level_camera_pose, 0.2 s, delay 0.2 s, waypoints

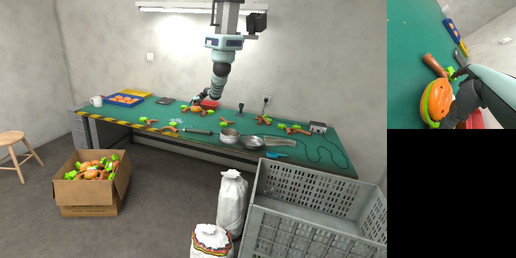R 62 722 2036, 6 93 36, -89 -11 45, 80, tips 12 -19 120, 26 107 123, 5 45 63, -12 43 56, -28 40 51. Base. Camera 1544, 2 44 90, 100 -5 0
R516680759506593536411489545080t500500500i500500500m500500500r500500500l500500500 B500500500

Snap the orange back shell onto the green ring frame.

R515682760509594534412492546079i500498500
